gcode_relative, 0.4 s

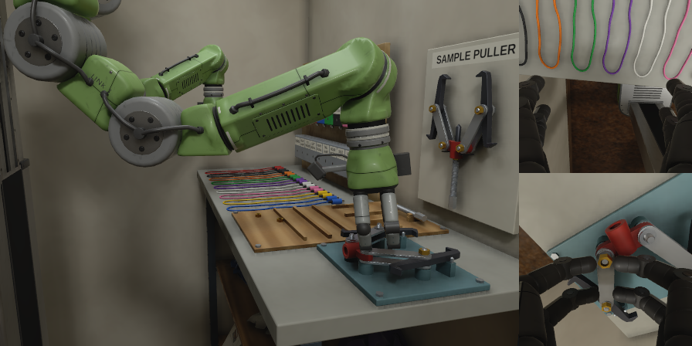R 491 -356 45, 12 -8 -99, 53 85 0, 15, tips 18 -16 130, 18 15 130, -18 15 130, -18 -15 130. L 393 355 119, 0 0 -100, 0 -100 0, 126, tips 18 74 147, 18 -74 147, -18 -74 147, -18 74 147. Base. Camera 153 -828 259, 30 94 -18, 95 -31 -1

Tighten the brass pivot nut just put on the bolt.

T1 G91 G1 X-0.3 Y15.6 Z0.0 A0.1 B-0.2 C51.3 S14.5
